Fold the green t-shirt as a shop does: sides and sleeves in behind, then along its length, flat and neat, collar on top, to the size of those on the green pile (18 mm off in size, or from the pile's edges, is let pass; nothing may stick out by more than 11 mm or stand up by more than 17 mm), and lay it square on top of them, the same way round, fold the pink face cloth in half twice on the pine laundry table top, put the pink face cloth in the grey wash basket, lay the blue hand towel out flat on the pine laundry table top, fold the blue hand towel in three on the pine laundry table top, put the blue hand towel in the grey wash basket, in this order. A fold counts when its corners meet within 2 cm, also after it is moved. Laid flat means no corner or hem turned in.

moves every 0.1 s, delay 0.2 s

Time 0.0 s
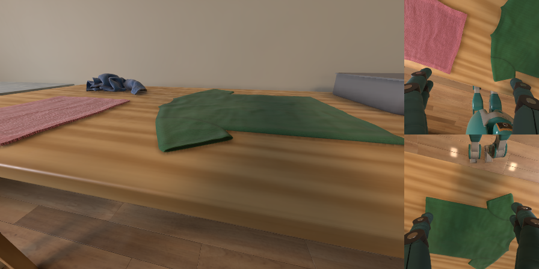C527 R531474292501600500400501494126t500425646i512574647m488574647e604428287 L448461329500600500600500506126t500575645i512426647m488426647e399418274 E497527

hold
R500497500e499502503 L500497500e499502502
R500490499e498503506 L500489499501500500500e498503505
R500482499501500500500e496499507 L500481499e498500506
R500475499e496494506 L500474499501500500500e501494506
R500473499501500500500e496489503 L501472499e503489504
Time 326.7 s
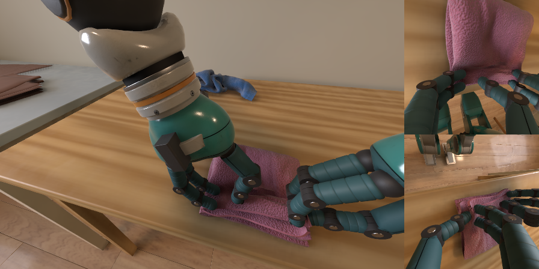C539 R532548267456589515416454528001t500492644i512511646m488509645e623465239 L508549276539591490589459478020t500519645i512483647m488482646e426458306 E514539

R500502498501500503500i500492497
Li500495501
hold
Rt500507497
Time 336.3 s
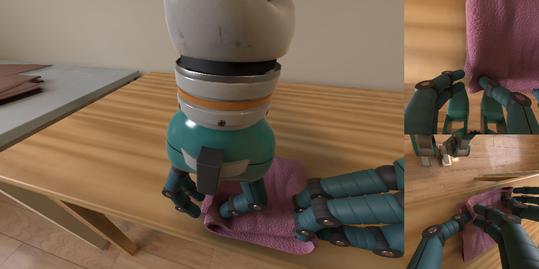C539 R532548264453587516418450527000t500492644i512510646m488508646e625466236 L504549272500600500597500475034t500527645i512476646m488475646e452448305 E514539

L497500501
L497500501
L497500501
L497500501
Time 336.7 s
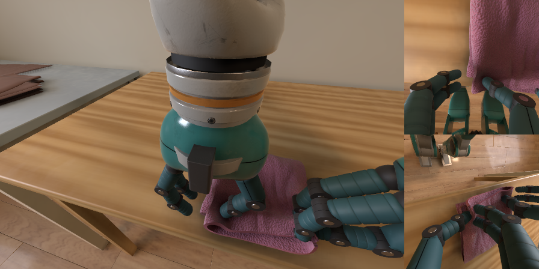C539 R532548264453587516418450527000t500492644i512510646m488508646e625466236 L502549273500600500597500475035t500527645i512475646m488475646e451448305 E514539

L498500500
L498499500
L499493502500500498500
L499487504499500497500
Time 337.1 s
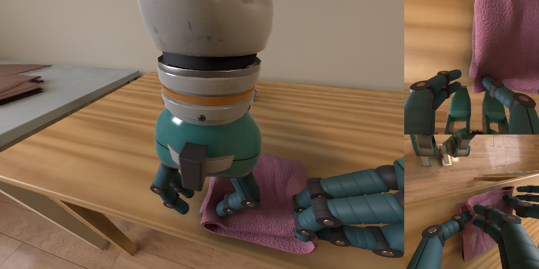C539 R532548264453587516418450527000t500492644i512510646m488508646e625466236 L501549273500600500597500475035t500527645i512475646m488475646e450447305 E514539

L499483504499500496500
L499482504499500496500
L500482504499500496500
L500485503499500497500
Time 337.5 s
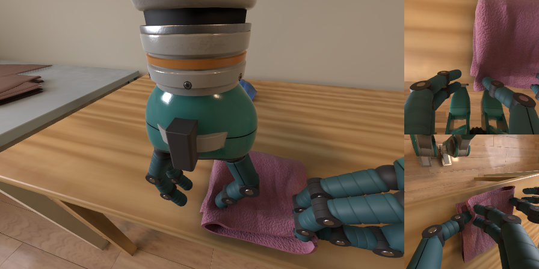C539 R532548264453587516418450527000t500492644i512510646m488508646e625466236 L501543274505600499597495475035t500527645i512475646m488475646e443443305 E514539

L500491502
hold
hold
hold
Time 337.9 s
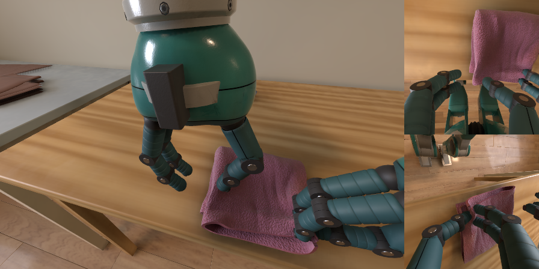C539 R532548264453587516418450527000t500492644i512510646m488508646e625466236 L501538276508600498597492475035t500527645i512475646m488475646e439440304 E514539

L503500505t500509500i500491500m500491500
L508500511t500517500i500482500m500482500e504498500
Re499497503 L514500517t500517500i500482500m500482500e508499500
R500500500 L519500521500500501500e511502500
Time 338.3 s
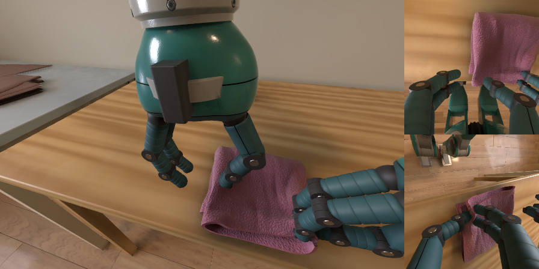C539 R532548264453587516418450527000t500492644i512510646m488508646e625466236 L503538278508600498597492476048t500533645i512469647m488468646e440440304 E514539

L522500523501500501500e515504500
L523501521501500502500m500498500
L525501519
L528499517501500501500
